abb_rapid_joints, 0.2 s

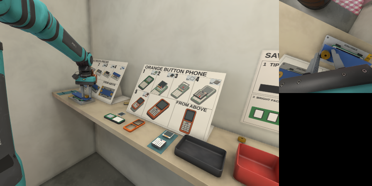R joints -18 1 111 0 69 3, 615 177 52, 0 -1 -100, -26 97 -1, 36. Camera -39 -373 319, 92 28 -28, 30 -95 5
MoveAbsJ [-17.8,0.7,110.5,-0.4,68.9,3.1], vmax, fine, tool0;
g_MoveTo 36.1;

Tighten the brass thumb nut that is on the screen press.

MoveAbsJ [-17.7,0.7,110.6,0.0,68.8,-30.7], vmax, fine, tool0;
